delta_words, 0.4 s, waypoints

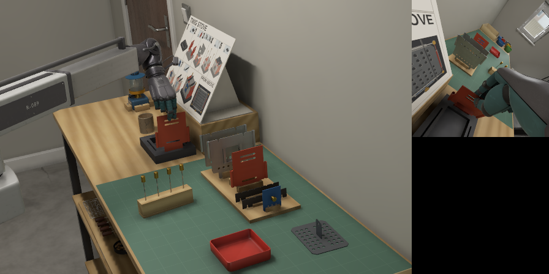R -189 812 2102, 3 100 2, 36 0 -93, 0, tips 15 41 122, 23 53 121, 6 54 122, -8 28 64, -17 30 56. Base. Camera 964, -4 39 92, 100 9 0

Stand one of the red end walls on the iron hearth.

R left 5 down 10 near 2 tipaway 1 ccw 1 tipright 2t499500500i500501500m500499500r500500498l501500501 B500500500
